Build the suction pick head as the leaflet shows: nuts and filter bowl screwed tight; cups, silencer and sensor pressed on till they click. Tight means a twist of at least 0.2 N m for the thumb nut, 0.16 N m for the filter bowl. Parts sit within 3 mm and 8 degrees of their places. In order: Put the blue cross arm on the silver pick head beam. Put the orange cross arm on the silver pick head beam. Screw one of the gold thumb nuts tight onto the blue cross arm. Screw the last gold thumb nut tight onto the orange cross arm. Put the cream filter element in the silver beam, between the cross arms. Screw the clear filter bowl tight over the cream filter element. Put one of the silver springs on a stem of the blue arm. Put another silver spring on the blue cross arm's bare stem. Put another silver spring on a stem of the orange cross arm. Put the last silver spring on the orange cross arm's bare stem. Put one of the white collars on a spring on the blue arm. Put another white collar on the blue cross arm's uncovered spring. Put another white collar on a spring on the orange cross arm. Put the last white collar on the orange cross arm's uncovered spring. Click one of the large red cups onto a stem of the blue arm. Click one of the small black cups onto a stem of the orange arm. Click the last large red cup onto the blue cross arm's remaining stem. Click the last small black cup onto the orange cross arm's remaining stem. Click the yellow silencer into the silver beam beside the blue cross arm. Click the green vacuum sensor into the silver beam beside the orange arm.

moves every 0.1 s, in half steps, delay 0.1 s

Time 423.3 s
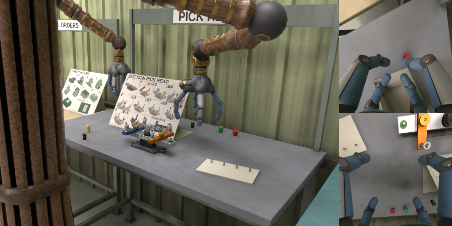C515 R536586570499600500500500600148t500414679i579500679m500580679r419500679e566488474 L427588693500600500530500596042t500531679i531500678m500470679r470500679e346459661

R583498555t500508500i488500500m500488500r512500500e502492543
R582498557t500508500i488500500m500488500r512500500e500492550
R580500561t500509500i488500500m500488500r512500500e497498556
R577502564t500509500i488500500m500488500r512500500e494502564
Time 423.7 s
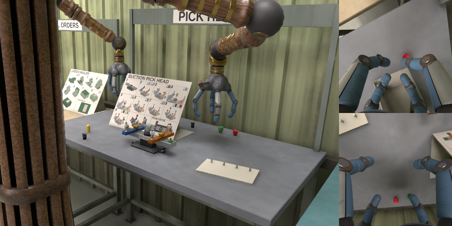C515 R555586584499600499500501600123t500424679i566500679m500566679r433500679e566487484 L427588693500600500530500596042t500531679i531500678m500470679r470500679e346459661

R573506566t500510500i488500500m500488500r512500500e490506572
R572512569t500511500i488500500m500488500r512500500e486510576
R568520570t500512500i488500500m500488500r513500500e480516583
R561528569t500512500i488500500m500487500r513500500e474520588
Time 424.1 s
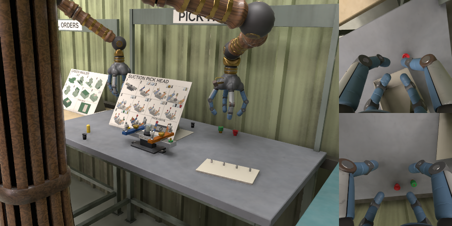C515 R571589600499600499500501600096t500437679i552500679m500552679r447500679e563488499 L427588693500600500530500596042t500531679i531500678m500470679r470500679e346459661

R553540566t500512500i488500500m500488500r513500500e465530594
R548552559t500512500i488500500m500487500r513500500e458534593
R532564543t500512500i487500500m500487500r513500500e456538579
R520564526t500512500i489500500m500488500r512500500
